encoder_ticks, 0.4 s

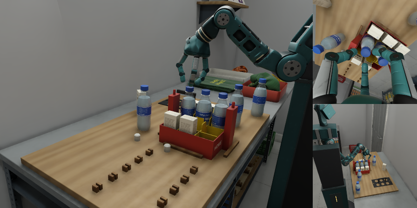R joints 67 21 110 -15 -87 -158, 238 -438 230, 8 -10 -99, 5 99 -10, 44, tips 0 -30 153, 26 15 152, -26 15 153. Torso joints 800. Base. Camera 1046 -82 434, -80 -50 -32, -54 84 3
2815,2282,3305,1883,1055,249,44,0,-30,153,26,15,152,-26,15,153,800,0,0,2048

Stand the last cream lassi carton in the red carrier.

2852,2395,3215,1872,1065,244,62,0,-39,153,34,20,152,-34,20,153,800,0,0,2048
